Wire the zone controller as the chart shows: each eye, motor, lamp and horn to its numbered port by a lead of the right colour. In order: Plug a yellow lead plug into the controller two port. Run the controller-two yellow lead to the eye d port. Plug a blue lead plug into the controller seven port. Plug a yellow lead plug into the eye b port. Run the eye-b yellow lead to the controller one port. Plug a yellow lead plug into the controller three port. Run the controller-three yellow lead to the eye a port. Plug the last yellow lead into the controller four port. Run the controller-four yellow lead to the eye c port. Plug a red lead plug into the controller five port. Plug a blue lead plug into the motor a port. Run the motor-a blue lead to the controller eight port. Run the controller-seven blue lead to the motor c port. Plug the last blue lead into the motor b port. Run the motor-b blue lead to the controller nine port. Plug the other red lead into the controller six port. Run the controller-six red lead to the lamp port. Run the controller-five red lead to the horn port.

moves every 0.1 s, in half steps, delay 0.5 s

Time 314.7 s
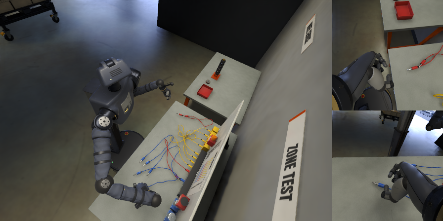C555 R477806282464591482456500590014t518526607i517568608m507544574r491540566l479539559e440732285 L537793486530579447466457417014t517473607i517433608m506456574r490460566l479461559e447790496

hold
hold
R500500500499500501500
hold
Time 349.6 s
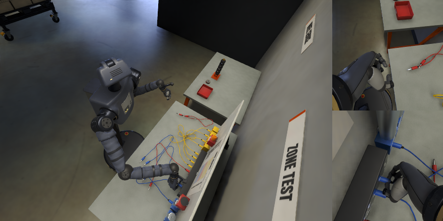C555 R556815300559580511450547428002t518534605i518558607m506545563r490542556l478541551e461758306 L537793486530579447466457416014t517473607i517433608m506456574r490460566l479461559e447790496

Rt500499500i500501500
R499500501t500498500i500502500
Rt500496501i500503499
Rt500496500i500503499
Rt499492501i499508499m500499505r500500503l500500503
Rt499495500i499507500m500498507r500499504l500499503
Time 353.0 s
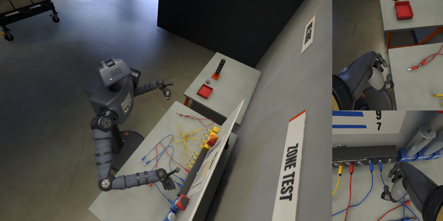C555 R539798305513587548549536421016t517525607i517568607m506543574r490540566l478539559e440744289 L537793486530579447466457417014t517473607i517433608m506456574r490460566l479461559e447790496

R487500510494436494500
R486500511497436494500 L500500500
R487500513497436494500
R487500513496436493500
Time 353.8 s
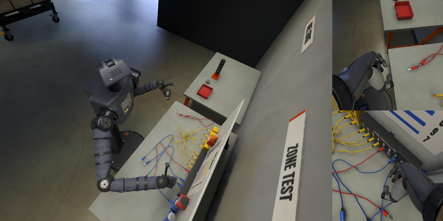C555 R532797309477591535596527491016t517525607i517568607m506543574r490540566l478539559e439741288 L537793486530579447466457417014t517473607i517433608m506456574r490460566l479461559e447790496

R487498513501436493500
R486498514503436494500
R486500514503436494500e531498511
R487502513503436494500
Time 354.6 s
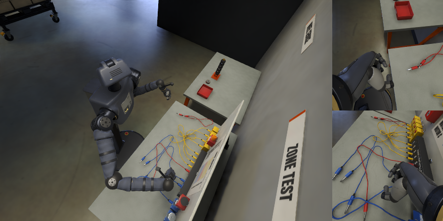C555 R526797313467594507565517574016t517525607i517568607m506543574r490540566l478539559e449744291 L537793486530579447466457417014t517473607i517433608m506456574r490460566l479461559e447790496

R486524514506436497500
R484528513506436497500
R484526513507436499500
R484526513506438500500e527502518
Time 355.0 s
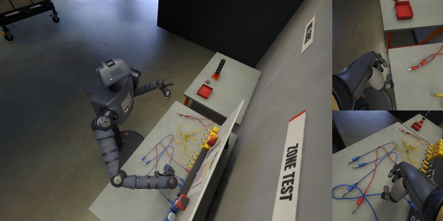C555 R523798316471596495526512596016t517525607i517568607m506543574r490540566l478539559e455744294 L537793486530579447466457417014t517473607i517433608m506456574r490460566l479461559e447790496

R484528513506438500500e524502518
R484528513506436500500e524496516
R483528514507436501500e524490513
R484526513507440501500e524486510
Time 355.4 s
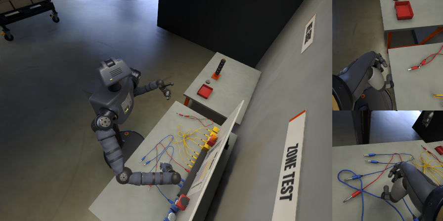C555 R520803318478597487479508597016t517525607i517568607m506543574r490540566l478539559e462746299 L537793486530579447466457417014t517473607i517433608m506456574r490460566l479461559e447790496

R486526511506448503500e521490510
R489526508503460503500
R492524506503472503500
R496518504501484501500
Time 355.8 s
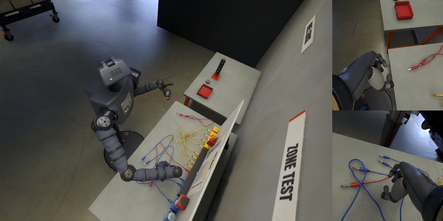C555 R517809321485597483437504578016t517525607i517568607m506543574r490540566l478539559e467746302 L537793486530579447466457417014t517473607i517433608m506456574r490460566l479461559e447790496

R499512501
hold
hold
R500500500
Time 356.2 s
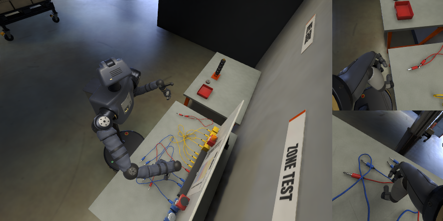C555 R514815323489598482414500551016t517525607i517568607m506543574r490540566l478539559e471745305 L537793486530579447466457417014t517473607i517433608m506456574r490460566l479461559e447790496

hold
R499502499
R494508494501498499500
R490518487501496499500
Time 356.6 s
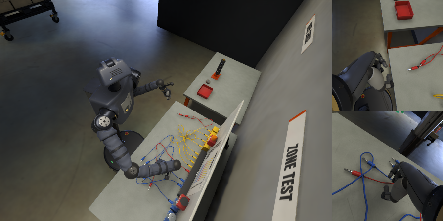C555 R514817323490598482412500547016t517525607i517568607m506543574r490540566l478539559e472746306 L537793486530579447466457417014t517473607i517433608m506456574r490460566l479461559e447790496

R484528482500494500500
R482534479500494500500
R486536486
R493532493
R499524499
R500516500
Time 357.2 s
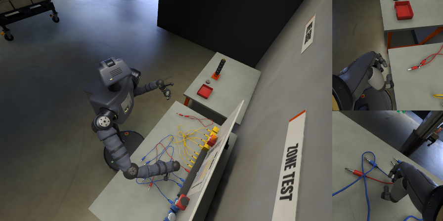C555 R512820321491598482411500546016t517525607i517568607m506543574r490540566l478539559e471746305 L537793486530579447466457417014t517473607i517433608m506456574r490460566l479461559e447790496

R500508500
R500502500
hold
hold
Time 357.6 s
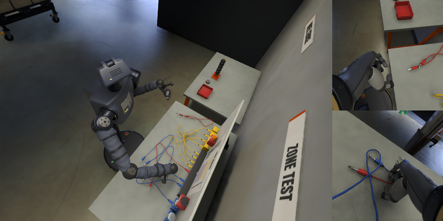C555 R510827319491598482410500544016t517525607i517568607m506543574r490540566l478539559e469749306 L537793486530579447466457417014t517473607i517433608m506456574r490460566l479461559e447790496

Rt500505500i500496501
hold
Ri501495500
Rt501502500i501494500
Rt501502500i501494500
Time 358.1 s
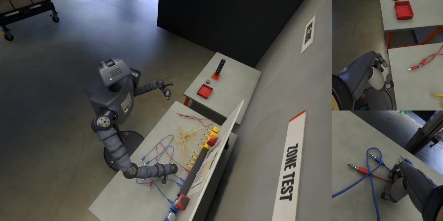C555 R510829319491598482410500544016t517525607i517568607m506543574r490540566l478539559e470750307 L537793486530579447466457417014t517473607i517433608m506456574r490460566l479461559e447790496

Ri500495500
Rt500503500i501495500
Rt500503500i501495500
Rt500504500i501495500
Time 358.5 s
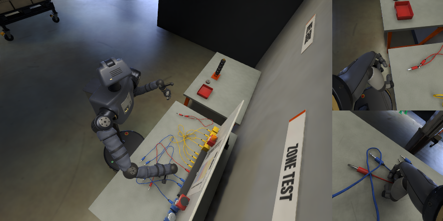C555 R510829319491598482410500544009t517529607i518564608m506543574r490540566l478539559e470750307 L537793486530579447466457417014t517473607i517433608m506456574r490460566l479461559e447790496

Rt499504499i500495499
Rt499504499i500495499
Rt500503500i501495499
Rt501503500i501496499
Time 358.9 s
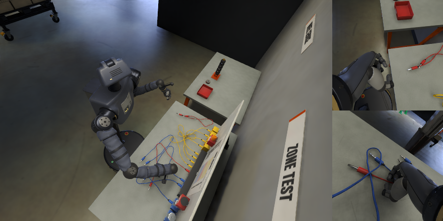C555 R510829319491598482410500544003t518532607i519557608m506543574r490540566l478539559e470750307 L537793486530579447466457417014t517473607i517433608m506456574r490460566l479461559e447790496

Rt500504500
Rt500505499
Rt500501499i500498499
Rt501506497i501494496m500500499r500500499l501500499
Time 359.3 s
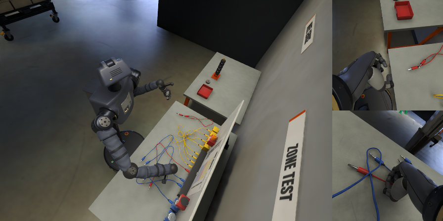C555 R510829319491598482410500544000t517537606i519551608m506543574r490540566l478539559e470750307 L537793486530579447466457417014t517473607i517433608m506456574r490460566l479461559e447790496

R499500501t501507496i501493495m500500497r500500497l501500497
R500496506
R503494514m500500497r500500497
R509492525497500500500m500500497r500500497l500500498
R513494535m500500497l500500498
R514496542497500500500i500493495m500500497r500500497l500501498
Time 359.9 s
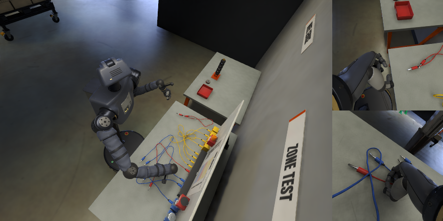C555 R510828319491598482410500544000t517537607i520551609m506543574r490540565l479539559e470750307 L537793486530579447466457417014t517473607i517433608m506456574r490460566l479461559e447790496

R514498542499500501500t500508496m500500497r500500497l500501498
R513498541499500501500m500500497l500501498
R513496541499500501500t501508495m500500497r500501498l500501498
R514496542497500500500i502492494m500500497l500501498
